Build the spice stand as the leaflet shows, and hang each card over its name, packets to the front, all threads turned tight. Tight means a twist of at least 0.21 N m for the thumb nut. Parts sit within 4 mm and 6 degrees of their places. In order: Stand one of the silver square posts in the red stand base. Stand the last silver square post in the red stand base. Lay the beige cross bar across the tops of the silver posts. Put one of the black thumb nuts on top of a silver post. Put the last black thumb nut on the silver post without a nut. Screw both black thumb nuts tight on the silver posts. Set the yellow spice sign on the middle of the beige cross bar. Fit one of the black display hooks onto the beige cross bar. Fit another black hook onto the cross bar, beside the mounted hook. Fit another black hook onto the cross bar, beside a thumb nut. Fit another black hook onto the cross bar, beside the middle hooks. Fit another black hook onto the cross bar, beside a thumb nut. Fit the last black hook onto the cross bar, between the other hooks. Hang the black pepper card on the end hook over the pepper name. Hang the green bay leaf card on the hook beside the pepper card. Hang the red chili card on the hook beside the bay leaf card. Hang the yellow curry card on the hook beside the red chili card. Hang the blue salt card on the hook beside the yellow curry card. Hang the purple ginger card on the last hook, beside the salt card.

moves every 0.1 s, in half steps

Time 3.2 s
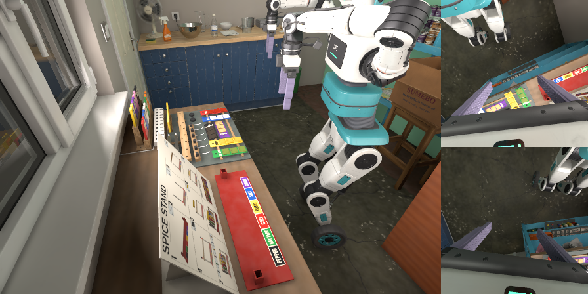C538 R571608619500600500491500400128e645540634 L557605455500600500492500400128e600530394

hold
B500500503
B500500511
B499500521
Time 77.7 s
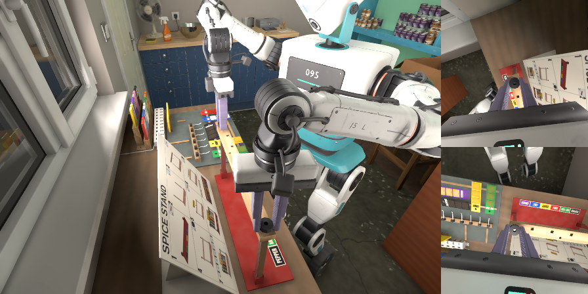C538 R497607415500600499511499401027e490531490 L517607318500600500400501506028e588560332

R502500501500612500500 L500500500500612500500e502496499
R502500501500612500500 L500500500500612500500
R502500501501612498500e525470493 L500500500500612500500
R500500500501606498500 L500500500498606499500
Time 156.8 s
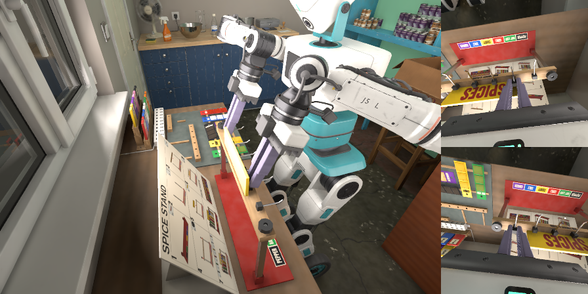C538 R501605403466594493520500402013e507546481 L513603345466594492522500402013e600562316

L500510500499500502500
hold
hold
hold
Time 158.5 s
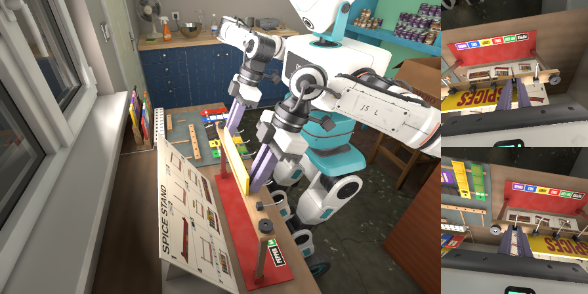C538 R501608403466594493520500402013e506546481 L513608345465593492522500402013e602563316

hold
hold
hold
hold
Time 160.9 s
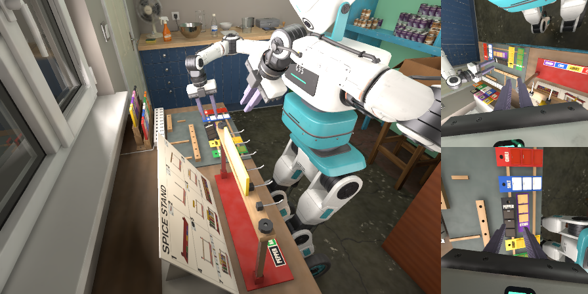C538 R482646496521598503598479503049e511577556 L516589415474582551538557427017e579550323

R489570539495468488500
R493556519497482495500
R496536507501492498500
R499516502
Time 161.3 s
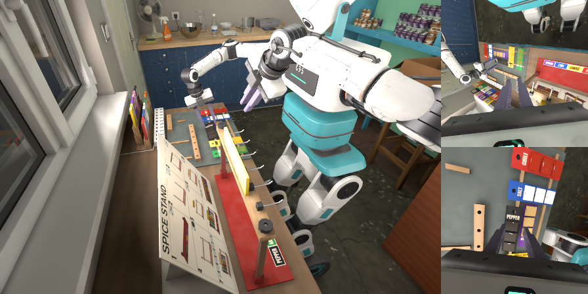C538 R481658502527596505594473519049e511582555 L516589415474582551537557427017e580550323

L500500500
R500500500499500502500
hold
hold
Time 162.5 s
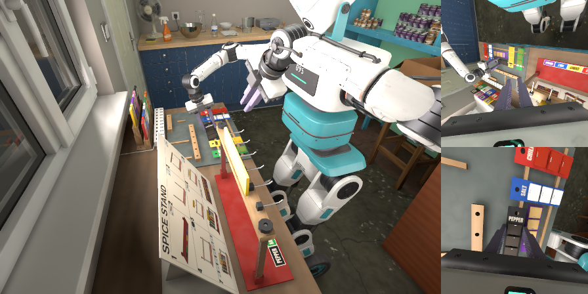C538 R481664502526596505594473519046e510584554 L516589415474582551537557427017e580550323

R502502501500500500497
hold
R502502501500500500497
hold
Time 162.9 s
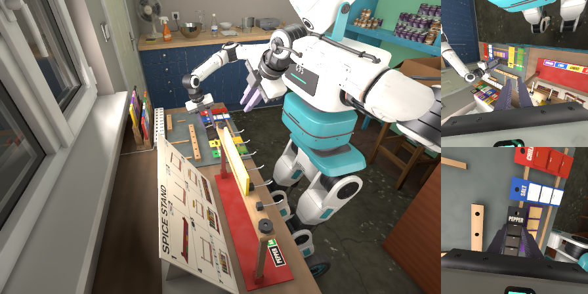C538 R481664502526596505594474519040e511584555 L516589415474582551537557427017e580550323

R500502500500500500497
hold
R500498500500500500497
R500476500500500500497
R501452498500504500497
R504442495499514498497
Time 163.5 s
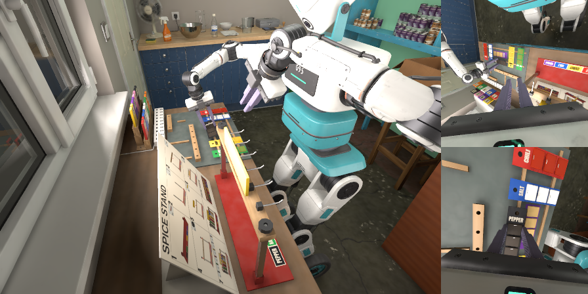C538 R481659502526596505595474518039e511583555 L516589415474582551537557427017e580550323

R508442488499528498497
R515444477499544496497e506476510
R520444466500556494497
R525446455498564491497
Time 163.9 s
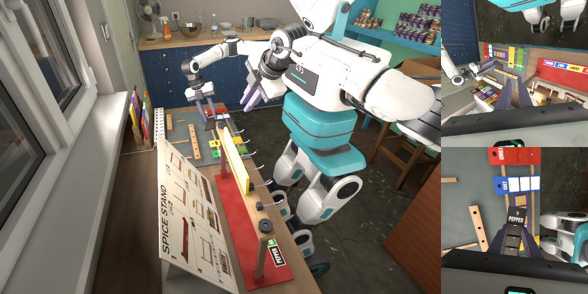C538 R484647497529596496595471489039e512578557 L516589415474582551537557427017e579550323

R532448447499566487497
R534452439500566485497
R536454431500566484497
R536458429500566479497e497488497
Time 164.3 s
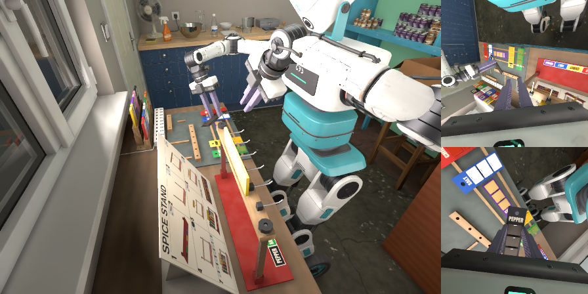C538 R490637486531593482579464450039e513577558 L516589415474582551537557427017e580550323

R535460429500566477497
R535462429501564475497
R535464427501562473497
R533464428502562469497
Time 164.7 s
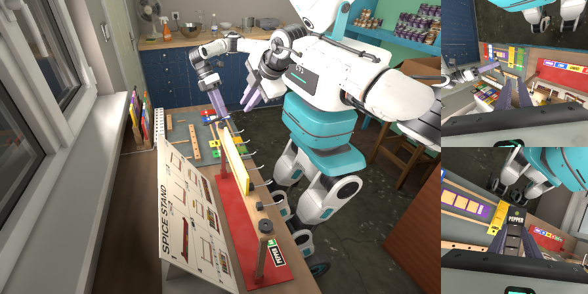C538 R499628468535587465534454418039e512575557 L516589415474582551537557427017e580550323

R532464430503562468497
R532466432503560466500e494490490
R529466433504558464500e494486492 Le502498501
R527466435503556461497
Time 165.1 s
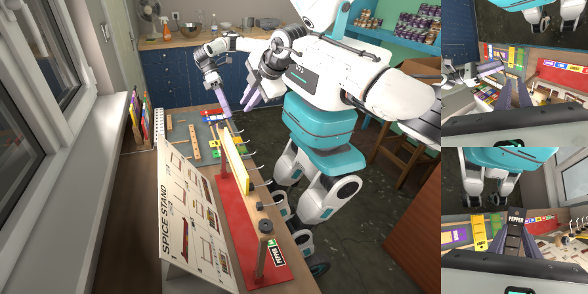C538 R505620453537579451482454413039e510572555 L516589415474582551537557427017e580549323

R527464435503556459497
R524464438504554457497
R523466440504552455500
R522466444504548455497
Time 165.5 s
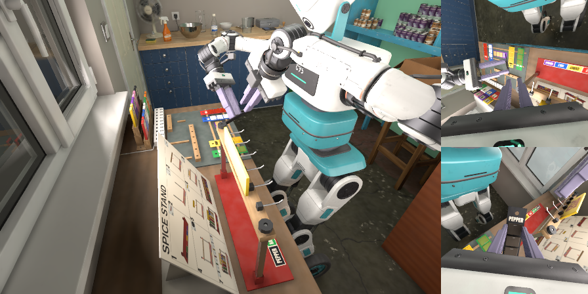C538 R511613439538569438437470428039e508571552 L516589415474582551537557427017e580549323

R519466447504544455497
R514472456503538461497e496492493
R512478466500530469497e498488493
R506484477500522477497e499490496
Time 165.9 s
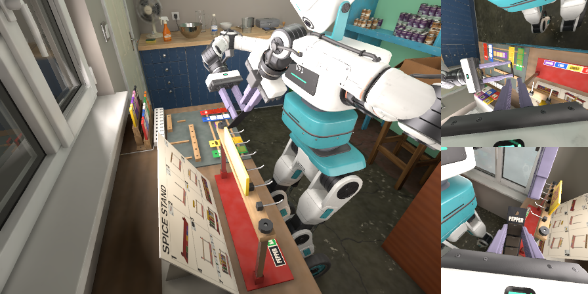C538 R514607430538561430415492447039e507569550 L516589415474582551537557427017e580549323

R504490485502514486497e499498498
R502494492500506494497e500498500
R501498498499502498497
R499500502500500500497
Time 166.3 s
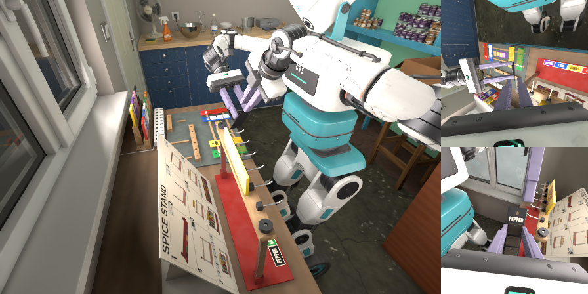C538 R515605427537557427411500455039e507568550 L516589415474582551538557427017e580549323

R500500500500500500497
R500500500500500500497 L499504502
R500500500500500500497 L495518511
R500500500500500500497 L492534521501502498500
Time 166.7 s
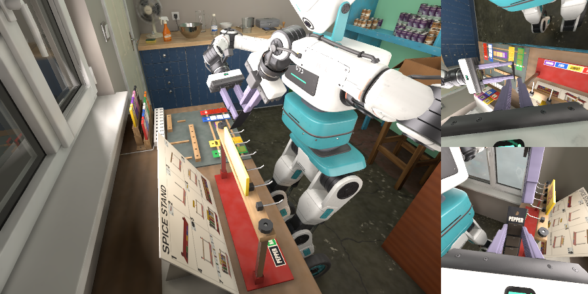C538 R515605427537557427411500455039e507568550 L515591416474582551537557427017e579550323

R500500500500500500497 L492538523
R500500500500500500497 L491532518500500500497
R500500500499500502497 L495516511500500500497
R500500500499500502497 L499504504
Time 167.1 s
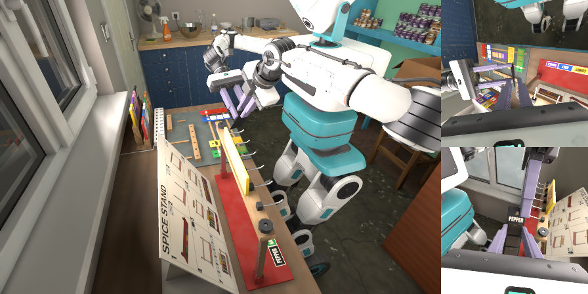C538 R515605427536557427411500455039e507568550 L514597420475582551537557427017e575550324

R500500500500500500497
R500500500500500500497 L501500498500500500497
hold
L500500500500500500497
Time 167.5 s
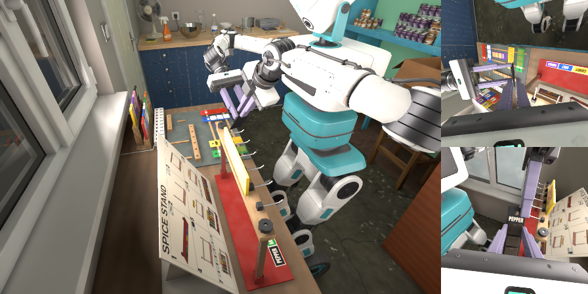C538 R515605427536558427411499455039e507568550 L514597420475582551537557427011e575551324

R500500500500500500497
L500500500500500500497
hold
R498500499500500500510
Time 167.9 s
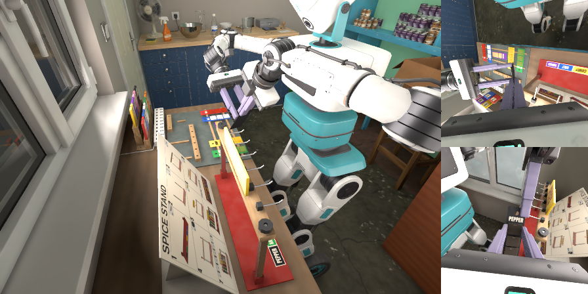C538 R515605427536557427411499455039e507568550 L514597420475582551537557427001e575551324

hold
hold
R499500502
hold
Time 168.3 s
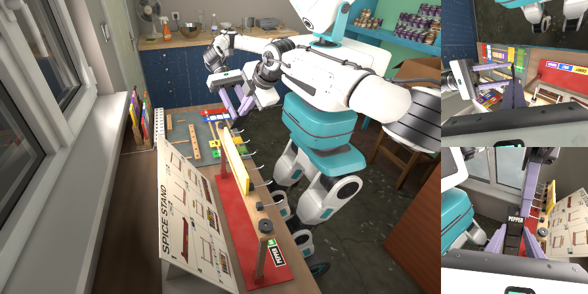C538 R515605427536557427411499455049e507569550 L514597420475582551537557427001e575551324

hold
R499498504
R488486521
R479476540501496504511 L502500499
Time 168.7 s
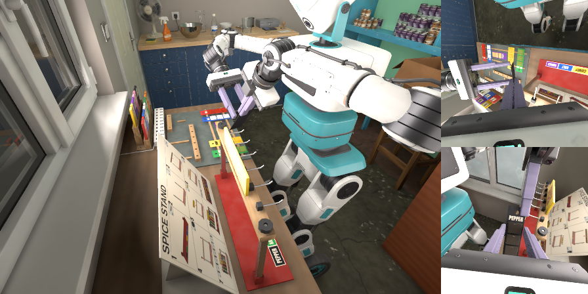C538 R514604429536558427411499455049e508568551 L514597420475582551537557427001e575551324

R471494550506488516500 L507498490495508503500
R469522550510480530500 L515496477490516507500
R471546546513472541500 L525494461485526510500
R474562541518464549500 L534494447480536513500
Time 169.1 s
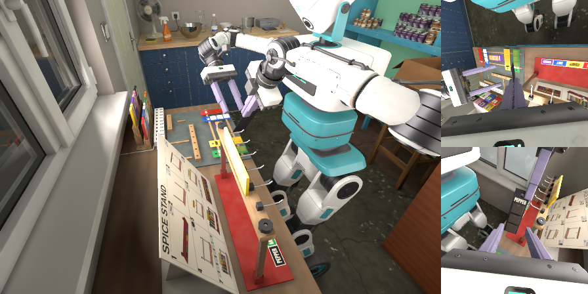C538 R507607440533569436419485443060e510567554 L517596415477584548526553419001e578552323

R478570535519460549500 L538494432473544515500
R479574530521458545500 L541496420471550515500
R482580526524454542500e481490465 L542500410469554514500e549512482
R483582522524452540500e478488461 L540504403469556514500
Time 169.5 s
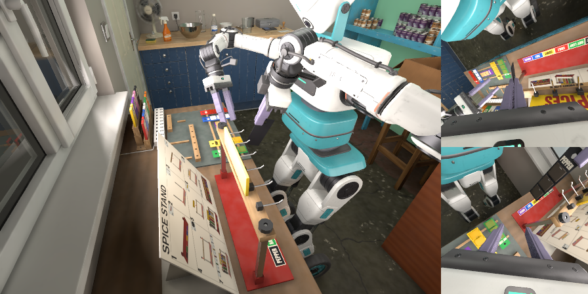C538 R503621446525585454445473421060e506566548 L525595401481590539493539408001e587555319

R484584520525452538500 L536506400470558512500
R486588519526450534500 L531508397471558508500
R488592513529450531500 L525512395473558507500
R487590509528452527500 L522514392474560505500
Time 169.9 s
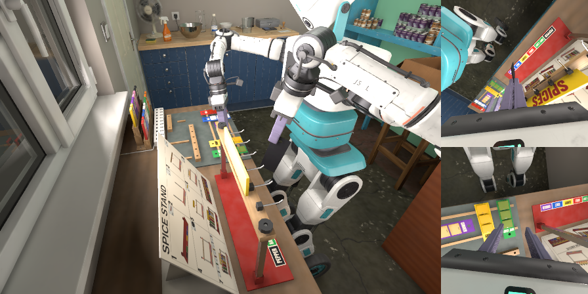C538 R500640450512597478486480403060e501567537 L532597379487596526451517414001e597560316

R490580506525458522500 L516516390472560503500
R492566506520466516500e484510439 L510518391475560501500
R495554503514478510500e490506462 L502520397476560497500
R498542499507490506500 L496522403478556498500e506502500
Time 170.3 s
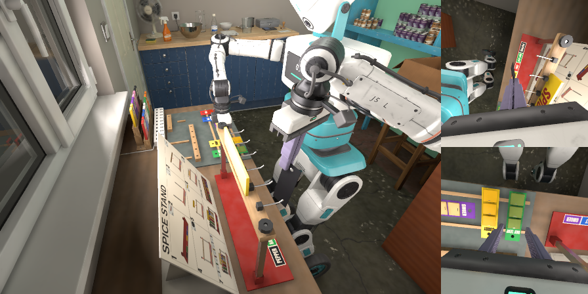C538 R498657452502600498518498402060e497570525 L535600355494599513418503443001e601564316

R500524500 L487520421482548497500
L484516439485538496500
R500500500 L484514460488528497500
L489508474492518500500
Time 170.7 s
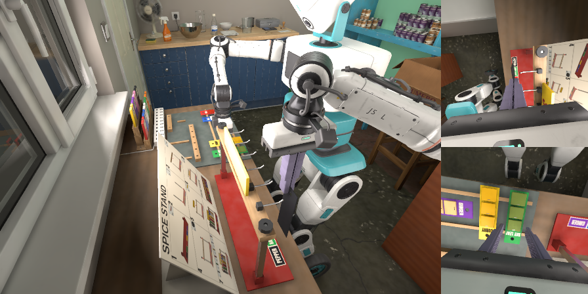C538 R498661452500600500520500402060e497571523 L532605339500600502403500476001e599564316

L494504486496508501500
hold
hold
hold
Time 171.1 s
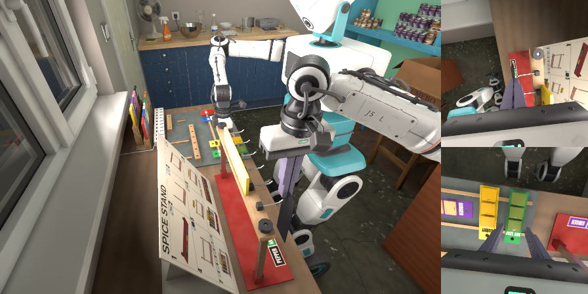C538 R498661452500600500520500402060e497571523 L532605337500600500402500479001e599564316

L495502503498500499500
L490504506496498499500
L487506503
L484508498
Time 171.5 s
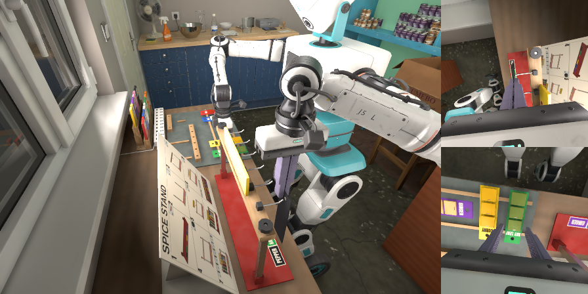C538 R498661452500600500520500402060e497571523 L530606338500600499402500478001e597563316

L483512495
R500502500 L480514497
R499512502 L476510497
R499520502 L476506495
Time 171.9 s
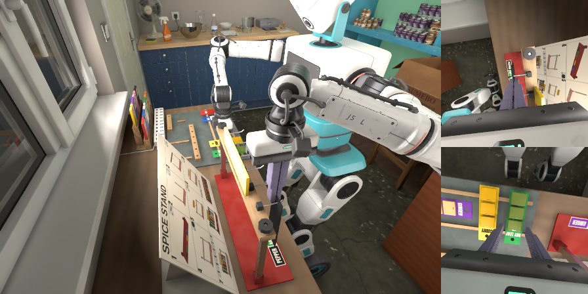C538 R498663452500600500520500402060e497571523 L525608337500600499402500478001e594563316

R498522501 L485508496
R498518501500500500497 L494510498500500500511
R500508500500500500497 L500506500
R500502500500498500497
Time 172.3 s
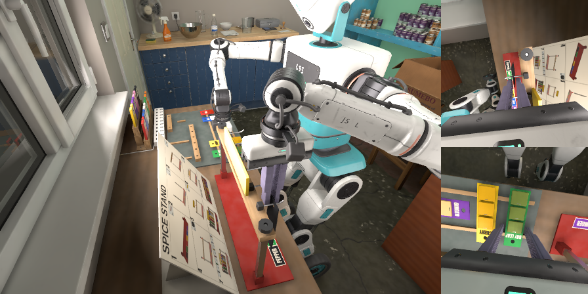C538 R498666452500600500520500402060e497573523 L523610337500600499402500478012e592563316

R500500500500500500497
R500500500500500500497
hold
R500500500500500500497
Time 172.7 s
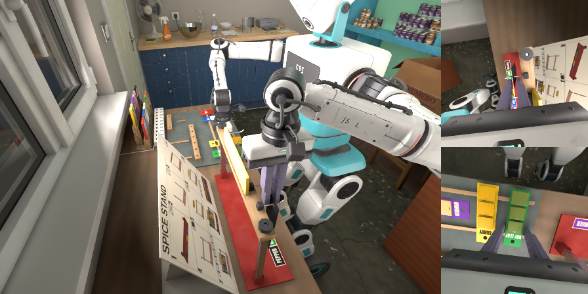C538 R497666452500600500520500402052e496574523 L523610337500600499402500478012e592563316

hold
R500500500500500500497
hold
R500500500500500500497
hold
R500496500500500500497 L500496500
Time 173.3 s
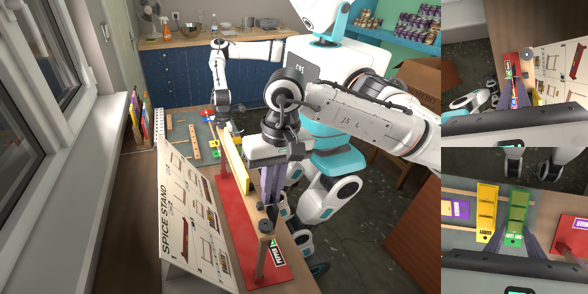C538 R497666452500600500520500402049e496574523 L523610337500600499402500478012e593563316

R500474500500500500497 L500472500
R502452501498496499497 L501448504502496501505
R504450495492484498497 L507448521508482502500
R508458488485470494497 L512462539511464505500
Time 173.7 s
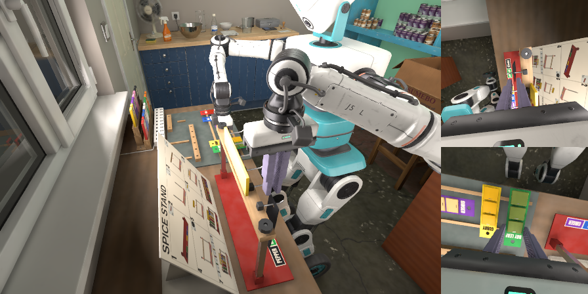C538 R498658451501600497525497403049e497570526 L524601339499600501404500473012e592561317

R511458482477456494497 L515474558515450504500
R516452480472448494497 L515480573522442504500
R520448479470444496497 L514484583524438503500e519494499
R522444475468444497497 L513486589525436501500
